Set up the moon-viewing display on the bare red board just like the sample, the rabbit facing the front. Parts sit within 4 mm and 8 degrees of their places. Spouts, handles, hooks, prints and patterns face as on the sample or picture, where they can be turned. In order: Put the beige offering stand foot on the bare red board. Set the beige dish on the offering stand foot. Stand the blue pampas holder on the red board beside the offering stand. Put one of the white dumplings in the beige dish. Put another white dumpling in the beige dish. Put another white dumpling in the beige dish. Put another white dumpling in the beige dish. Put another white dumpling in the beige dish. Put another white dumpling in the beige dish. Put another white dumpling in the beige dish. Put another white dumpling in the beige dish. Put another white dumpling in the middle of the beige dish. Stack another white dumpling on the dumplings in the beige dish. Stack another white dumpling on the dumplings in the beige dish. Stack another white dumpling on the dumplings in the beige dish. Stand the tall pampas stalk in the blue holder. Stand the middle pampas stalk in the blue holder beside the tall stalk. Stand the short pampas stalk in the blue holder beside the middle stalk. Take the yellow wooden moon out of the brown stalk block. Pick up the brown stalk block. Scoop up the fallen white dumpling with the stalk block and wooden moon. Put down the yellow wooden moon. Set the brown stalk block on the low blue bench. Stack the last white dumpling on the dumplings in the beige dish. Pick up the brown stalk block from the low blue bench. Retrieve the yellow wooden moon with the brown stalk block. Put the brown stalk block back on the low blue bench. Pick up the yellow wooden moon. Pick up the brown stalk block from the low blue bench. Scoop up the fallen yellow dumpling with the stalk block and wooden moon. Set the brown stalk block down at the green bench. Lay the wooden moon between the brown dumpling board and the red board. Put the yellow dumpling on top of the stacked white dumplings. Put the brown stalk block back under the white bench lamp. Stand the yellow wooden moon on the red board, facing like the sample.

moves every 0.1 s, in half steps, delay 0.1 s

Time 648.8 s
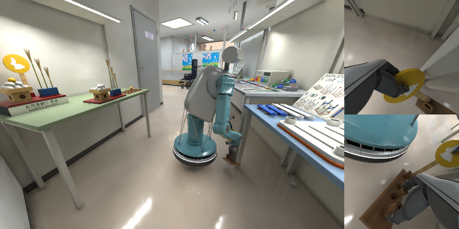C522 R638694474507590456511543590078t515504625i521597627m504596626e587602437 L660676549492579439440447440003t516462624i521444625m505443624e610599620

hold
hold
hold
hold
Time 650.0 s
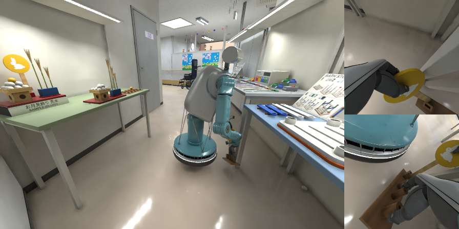C522 R638694474507590456511543590078t515504625i521597627m504596626e587602437 L660676549492579439440447440003t516462624i521444625m505443624e610599620

hold
hold
hold
Lt501479492m500504499
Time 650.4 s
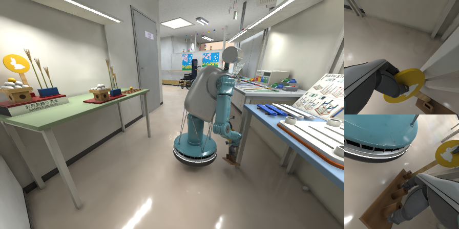C522 R638694474507590456511543590078t515504625i521597627m504596626e587602437 L660676549492579439440447440003t516462624i521444625m505443624e610599620

hold
hold
hold
hold
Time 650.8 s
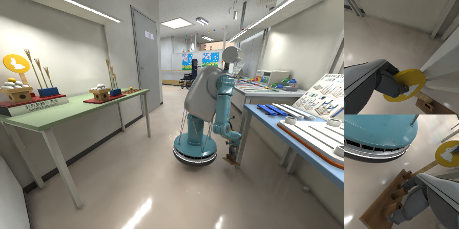C522 R638694474507590456511543590078t515504625i521597627m504596626e587602437 L660676549492579439440447440003t515462624i521444625m504443625e610599620

B497500500
B487500500
L498498500 B472500500
B459500500
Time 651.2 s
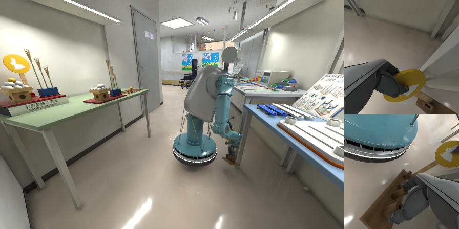C522 R636694474507590457511543590078t515504625i521597627m504596626e585602437 L658676550492579439440447440003t515462624i521444625m504443625e608599620

B454500500
B460500500
B474500500
Lm500506497 B491499499
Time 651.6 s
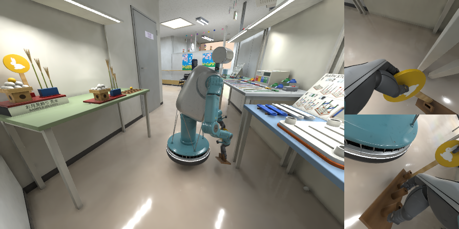C522 R617694477507590456511543590078t515504625i521597627m504596626e567602440 L640675553492579439440447440003t515462624i521444625m504443625e590598623

Rt499515500m501489500 B501493493
B503482483
B502470473
R498498500502500500500 B501460463
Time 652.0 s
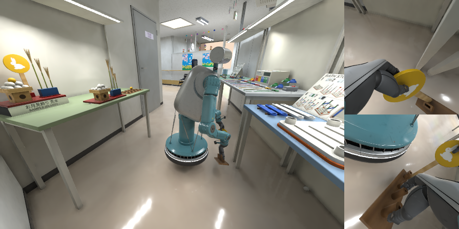C522 R614694473506590456513543589078t515504625i521597627m505596626e562602436 L638676547491578439438447442003t515462624i521444625m504443625e589599619

B500451455
B500444448
R500500500 B499439443
B499436441
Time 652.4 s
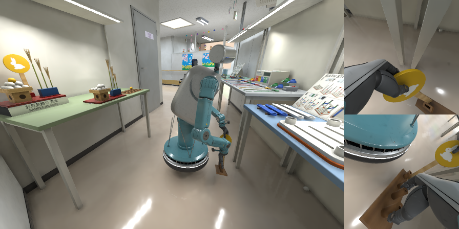C522 R601694443500590456525543587078t515504625i521597627m505596626e545602414 L634676514483579441431447450003t515462624i521444625m504443625e596599591

R500498500 B499435440
B500436440
B500439443
B500444448
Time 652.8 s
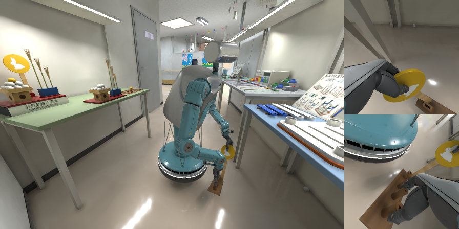C522 R576694405492590457541542581078t515504625i521597627m505596626e516602387 L623676469472579445423447464003t515462624i521444625m504443625e599599552

B500451454
B500460462
B501469471
B501480481
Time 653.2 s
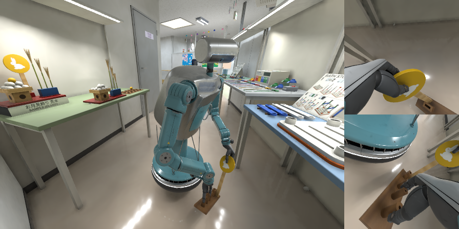C522 R553694379486590459552542574078t515504625i521597627m505596626e490602370 L608676435465579450419448475003t515462624i521444625m504443625e596599521

B500491491
hold
hold
hold
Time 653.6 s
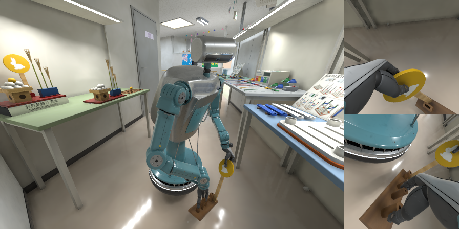C522 R546694373484590459554542572078t515504625i521597627m505596626e484602366 L603676428463579451418447478003t515462624i521444625m504443625e595599514

hold
Rt501515500 L508492500
L516484499
L525478499502498500500
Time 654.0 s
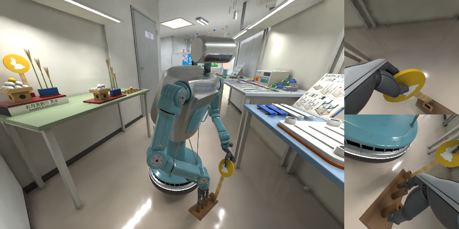C522 R547694374484590459554543572078t515504625i521597627m505596626e484602367 L604675428463579451418447478003t515462624i521444625m504443625e595598514

L529480500504496499500
L530488504509488496500
L531498508513482495500
L530506512520476494500
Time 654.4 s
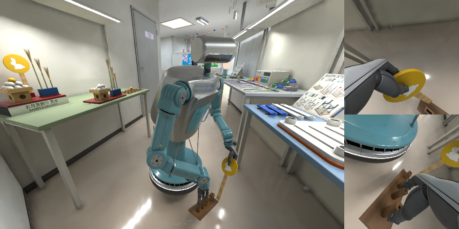C522 R546694374484590459554543572078t515504625i521597627m505596626e484602367 L610671428466581452418449473003t515462624i521444625m504443625e598598514

L532512515522474492500
L530514514522472492500
L530516514522472492500
L530516514524472491500e497516456
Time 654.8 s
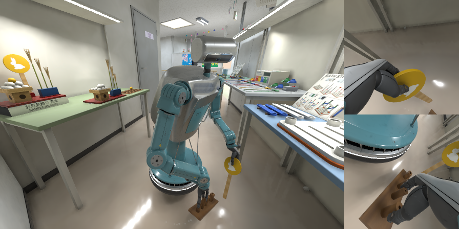C522 R546694374484590459554543572078t515504625i521597627m505596626e484602367 L617674431478589459423459451003t515462624i521444625m504443625e595601508

L530514514524472491500
L530514514522472492500
L530516514522472492500
L530516514524472491500
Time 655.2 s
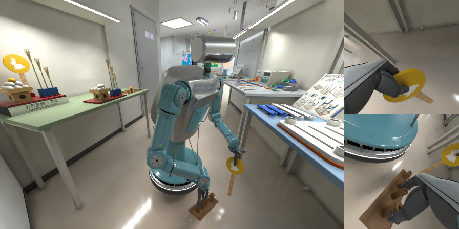C522 R546694374484590459554543572078t515504625i521597627m505596626e484602367 L624677435491595472433473430003t515462624i521444625m504443625e594605499

L530514514524472491500
L530516514522472492500
L528518514520474492500
L522526511518478493500
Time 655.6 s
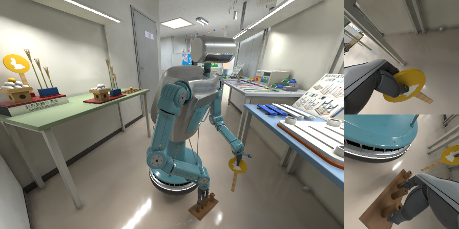C522 R546694374484590459554543572078t515504625i521597627m505596626e484602367 L630681439501599488448490415003t515462624i521444625m504443625e594607487

L517532507513484496500
L507530504
L502524500502498498500
L500514500
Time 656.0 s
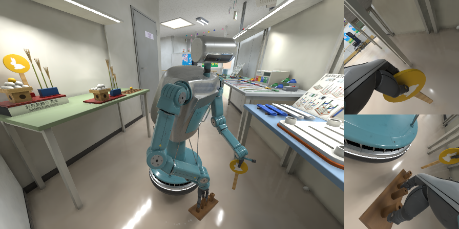C522 R546694374484590459554543572078t515504625i521597627m505596626e484602367 L634687441505600497459500409003t515462624i521444625m504443625e595607478

hold
hold
hold
L500502500
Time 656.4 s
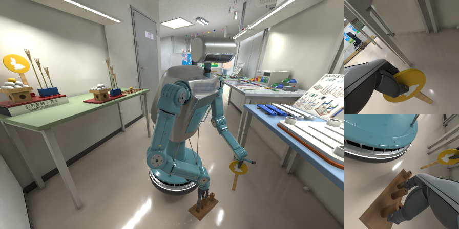C522 R546694374484590459554543572078t515504625i521597627m505596626e484602367 L634689441506600498459500409003t515462624i521444625m504443625e595607477

L500504500
L500506498
L500510498
L500512500
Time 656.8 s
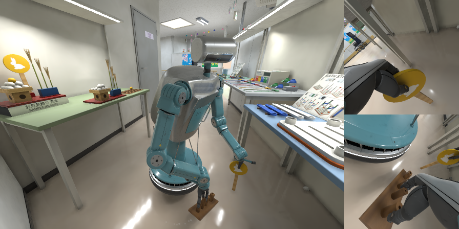C522 R546694374484590459554543572078t515504625i521597627m505596626e484602367 L634690441506600498459500409003t515462624i521444625m504443625e595607476

L500510500500500502500
L500508500
hold
L500502500
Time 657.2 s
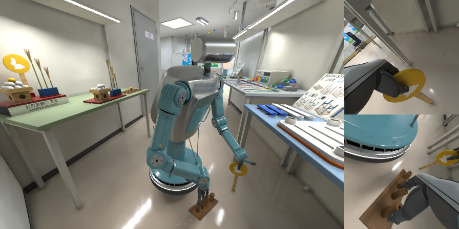C522 R546694374484590459554543572078t515504625i521597627m505596626e484602367 L634692441505600498459500409003t515462624i521444625m504443625e596607474

hold
hold
hold
hold
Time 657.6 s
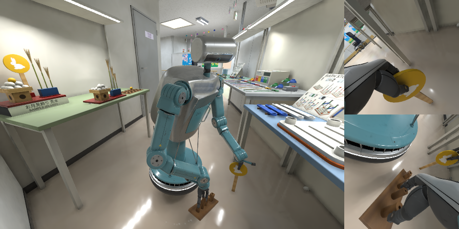C522 R546694374484590459554543572078t515504625i521597627m505596626e484602367 L634692440505600498459500409003t515462624i521444625m504443625e596607474

L500500502
Rt499515500i500496501 L500502502
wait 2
L500502498
hold
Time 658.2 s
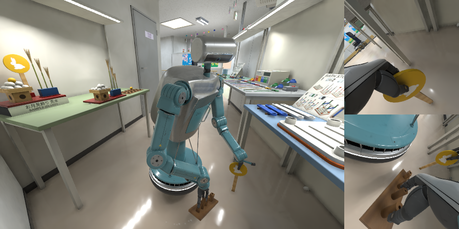C522 R546694374484590459554543572078t515504625i522597627m505596626e484602367 L634693441505600498459500409003t515462624i521444625m504443625e596607474

L500502500
hold
L500498500
L500498502
hold
Rt501515500 L500500500
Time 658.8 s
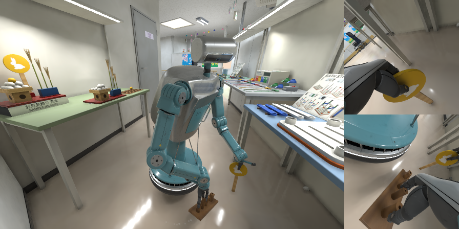C522 R546694374484590459554543572078t515504625i522597627m505596626e484602367 L634693441505600498459500409003t515462624i521444625m504443625e596607474

hold
hold
L500500500t502483494i500511496m500505498
Lt501493498i500505498m500502499
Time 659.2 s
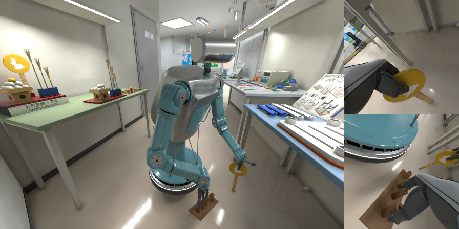C522 R546694374484590459554543572078t515504625i522597627m505596626e484602367 L634693441505600498459500409003t515462624i521444625m504443625e596607474

L500500502t500501500i499500500m500499500
Li499499500
Lt500501500i500498500m500498500
Lt500501500i500498500m500498500
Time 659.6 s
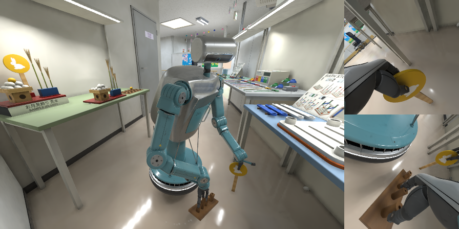C522 R546694374484590459554543572078t515504625i522597627m505596626e484602367 L634693441505600498459500409007t515464625i521442626m504442625e596607474

Lt500503500i500497500m500497500
Lm500498500
Li500499500m500499500
hold
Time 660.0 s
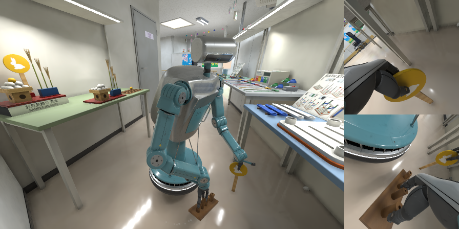C522 R546694374484590459554543572078t515504625i522597627m505596626e484602367 L634693441505600498459500409012t515466625i521439626m504439625e596607474

hold
hold
hold
hold
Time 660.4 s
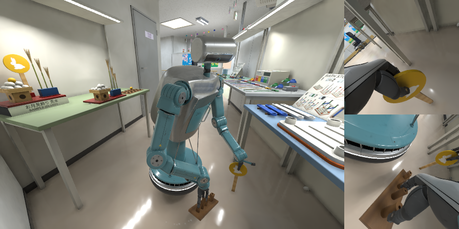C522 R546694374484590459554543572078t515504625i522597627m505596626e484602367 L634693441505600498459500409013t515467625i521439626m504439625e596607474

hold
hold
L500498500
L502494500498500502500
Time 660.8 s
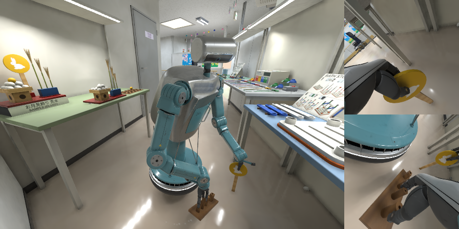C522 R546694374484590459554543572078t515504625i522597627m505596626e484602367 L634693441505600498459500409013t515467625i521439626m504439625e596607474

Rt501515500i498495501 L502490500495502503500
L502488502495502505500
L500484500493500507500
L502482500493500507500
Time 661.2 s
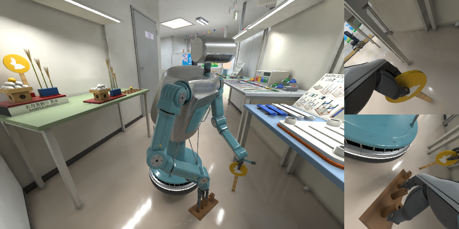C522 R546694374484590459554543572078t516504625i522597627m505596626e484602367 L634691441503600495458497409013t515467625i521439626m504439625e596607477

L502482502493500507500
L500480502493502507500
L502480502491502506500
L502480502490502508500
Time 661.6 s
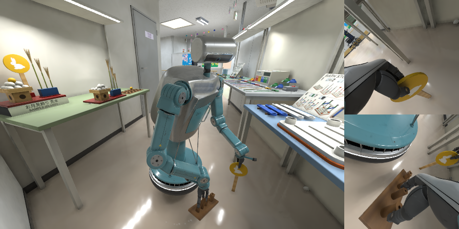C522 R546694374484590459554543572078t516504625i521597627m505596626e484602367 L634687441498599490458490410013t515467625i521439626m504439625e596607482

L502482500493502507500
L502484502493500507500
L500488502495500505500
L502492500495500503500
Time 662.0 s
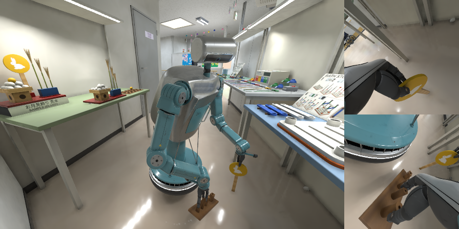C522 R546694374484590459554543572078t516504625i521597627m505596626e484602367 L634683441493598483458482411013t515467625i521439626m504439625e596606487

L500496500
Rt499515500
L500500500
hold
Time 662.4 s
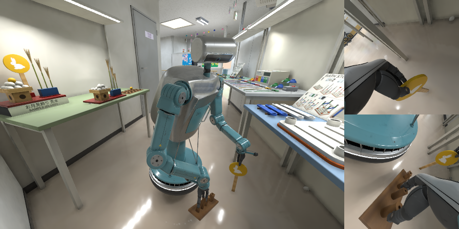C522 R546694374484590459554543572078t516504625i521597627m505596626e484602367 L634682441491598481458479412013t515467625i521439626m504439625e596606488

hold
hold
hold
L500500498
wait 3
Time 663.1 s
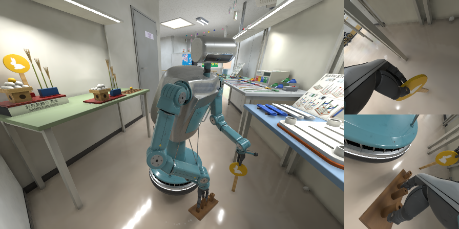C522 R546694374484590459554543572078t515504625i521597627m505596626e484602367 L635682441491598481458479412013t515467625i521439626m504439625e596606488

Lt500496500i500503500m500502500
Lt500494500i500506500m500505500
Lt500494500
Lt500499499i500501499m500505500
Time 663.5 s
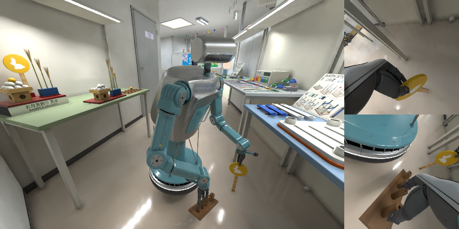C522 R546694374484590459554543572078t515504625i521597627m505596626e484602367 L635682441491598481458479412008t515465625i521442626m504441625e596606488

Lt500495499i500504499m500501500
Lt501486495i500509497m500502498
Lt502479492i499513495m501504497
Lt502477491i499515494m501506497
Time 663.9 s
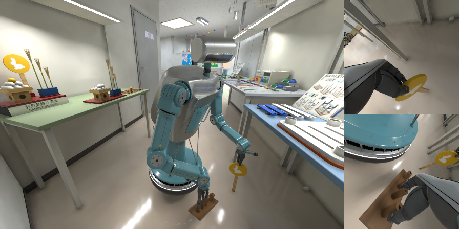C522 R546694374484590459554543572078t515504625i521597627m505596626e484602367 L635682441491598481458479411005t515464625i521443626m504443625e596606488

Lm501507497
hold
Lt503480492m500508496
hold
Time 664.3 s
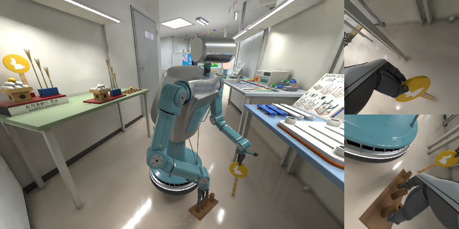C522 R546694374484590459554543572078t515504625i521597627m505596626e484602367 L635682441491598481458479411003t515461624i522444626m505442625e596606488

hold
hold
L500498500
L500496500
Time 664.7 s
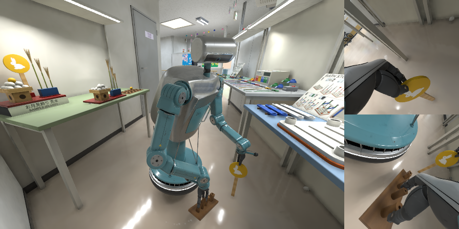C522 R546694374484590459554543572078t515504625i521597627m505596626e484602367 L635682441491598481458479411003t515462624i522444626m504442625e596606488

L500496500
L500496500
L500494500
hold
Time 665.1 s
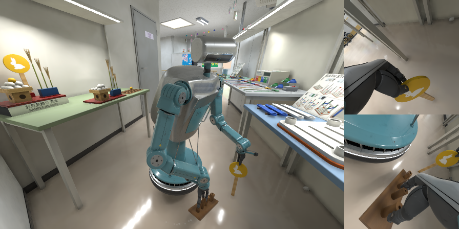C522 R546694374484590459554543572078t515504625i521597627m505596626e484602367 L635681441491598481458479411003t515462624i522444626m504442625e596606488

hold
hold
L502488502
L505476503
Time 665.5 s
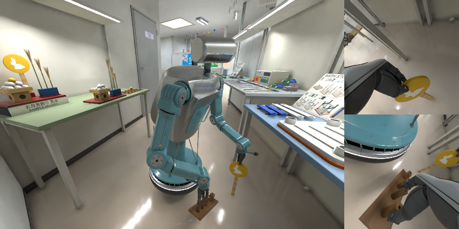C522 R546694374484590459554543572078t515504625i521597627m505596626e484602367 L635681441491598481458479411003t515462624i522444626m504442625e596606488

L509468504
L511464504
L513460507e514494513
L513460507e516494513
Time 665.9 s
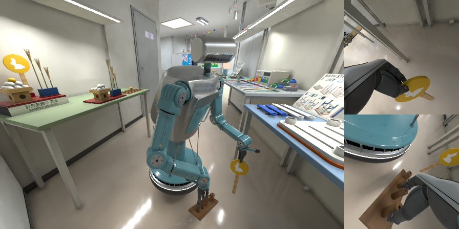C522 R546694374484590459554543572078t515504625i521597627m505596626e484602367 L636675441491598481458479411003t515462624i522444626m504442625e596606490

L509466504
L507474504
L504486501t504480492
L502494500
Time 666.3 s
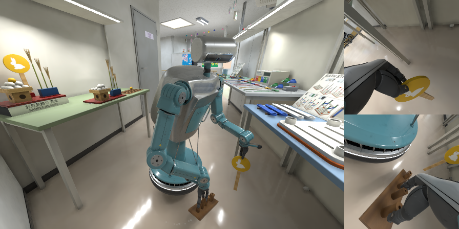C522 R546694374484590459554543572078t515504625i521597627m505596626e484602367 L638668443491598481458479411003t515462624i522444626m504442625e599605493

hold
L500500500
hold
L504502499500498500500
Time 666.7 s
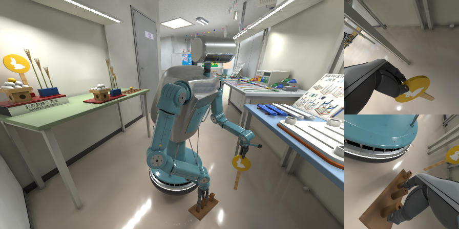C522 R546694374484590459554543572078t515504625i521597627m505596626e484602367 L639667443491598481458479411003t516462624i522443626m504442625e599605493

L517508497496494501500
L536516495489486502500
L552522496485476503500
L569530500479466502500
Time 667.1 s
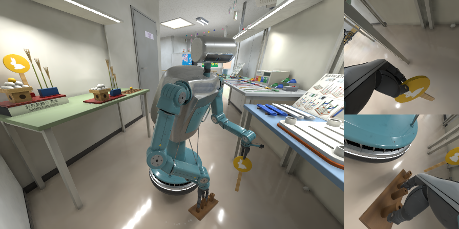C522 R546694374484590459554543572078t515504625i521597627m505596626e484602367 L642669442491597478463476410003t516462624i522443626m504442625e600605491

L584536507471456500500e513500474
L595542517464446497500e513500476
L596548529461436492500e512498482
L595550546458428485500e508498489
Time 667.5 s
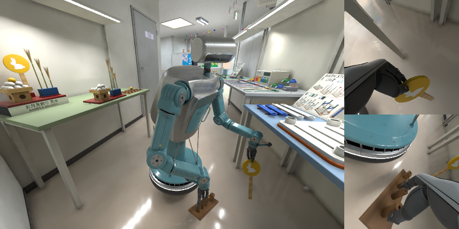C522 R546694374484590459554543572078t515504625i521597627m505596626e484602367 L660676442501590457492458410003t516462624i522443626m504442625e603605486

L582552557457424479500e497502495
L562552566460426476500e486504499
L541550569467430473500e476506499
L523546568475436473500e472508496
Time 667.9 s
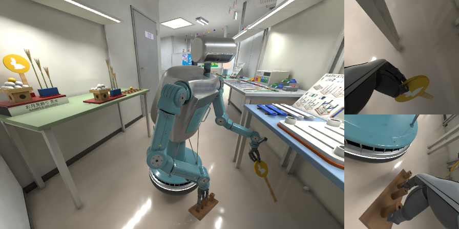C522 R546694374484590459554543572078t515504625i521597627m505596626e484602367 L678687453539572442527431433003t516462624i522443626m504442625e604605484

L509542565483442472500e471508492
L497538556489450475500e472508486
L489530545490458480500i498516493e477506483
L487524534493468484500
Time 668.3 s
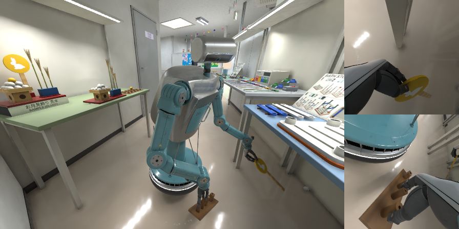C522 R546694374484590459554543572078t515504625i521597627m505596626e484602367 L682695466572553457536417458003t516462624i522443626m504443625e599606483

L489516524496476489500
L493510515499486494500
L498504508501494496500
hold
